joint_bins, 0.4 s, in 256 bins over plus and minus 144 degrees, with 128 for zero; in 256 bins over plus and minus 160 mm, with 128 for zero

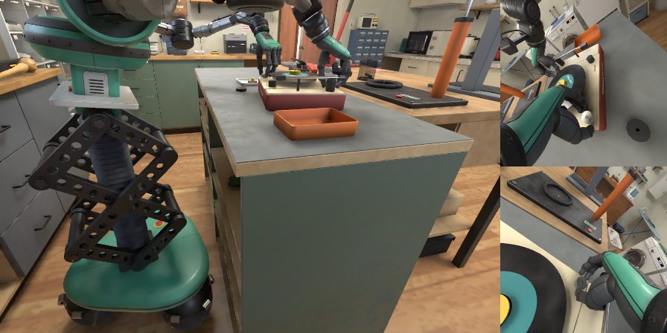R joints 103 54 -96 95 58 -73 72, 618 -272 928, -1 1 -100, 91 -42 -1, 26, tips 14 29 123, 23 72 125, 6 68 124, -10 40 64, -21 39 58. L joints 81 24 -64 82 92 -76 -36, 534 -19 935, 0 1 -100, -4 100 1, 34, tips 15 -22 124, 24 -72 125, 6 -70 125, -10 -40 64, -21 -39 58. Torso joints 213. Base. Camera 18 -861 1057, 42 78 -47, 88 -47 1

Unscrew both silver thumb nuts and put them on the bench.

128 119 127 121 128 113 149 104 128 108 133 129 132 130 129 136 131 128 128 131 128 128 130 131 119 128 112 135 115 100 93 128 128 128 128 128 128 129 127 128 128 128 129 128 128 129 128 128 128 128
